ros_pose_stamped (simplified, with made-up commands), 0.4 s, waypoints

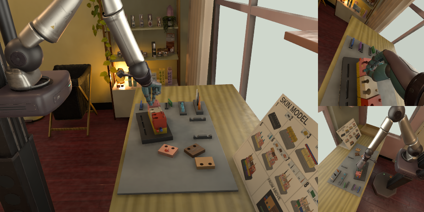R 464 241 125, 5 5 -100, 33 94 6, 2, tips 16 38 124, 24 52 124, 6 57 125, -10 43 56, -22 42 51. Base. Camera 516 -834 615, -1 90 -43, 100 -1 -4
pose: {position: {x: 0.4639, y: 0.2407, z: 0.1248}, orientation: {x: 0.167, y: 0.985, z: 0.029, w: 0.019}}
gripper: {position: 0.0018}
thumb: {thumb_x: 0.0158, thumb_y: 0.0376, thumb_z: 0.1235}
index: {index_x: 0.0237, index_y: 0.0523, index_z: 0.1242}
middle: {middle_x: 0.0062, middle_y: 0.0566, middle_z: 0.1250}
ring: {ring_x: -0.0101, ring_y: 0.0432, ring_z: 0.0558}
little: {little_x: -0.0219, little_y: 0.0417, little_z: 0.0510}
base: {forward: 0.0000, left: 0.0000, turn_left: 0.000}

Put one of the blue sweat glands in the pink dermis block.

pose: {position: {x: 0.4637, y: 0.2410, z: 0.1180}, orientation: {x: 0.167, y: 0.985, z: 0.029, w: 0.019}}
gripper: {position: 0.0000}
thumb: {thumb_x: 0.0164, thumb_y: 0.0489, thumb_z: 0.1194}
index: {index_x: 0.0224, index_y: 0.0476, index_z: 0.1228}
middle: {middle_x: 0.0060, middle_y: 0.0493, middle_z: 0.1218}
ring: {ring_x: -0.0102, ring_y: 0.0435, ring_z: 0.0556}
little: {little_x: -0.0213, little_y: 0.0409, little_z: 0.0516}
base: {forward: -0.0001, left: 0.0000, turn_left: 0.000}
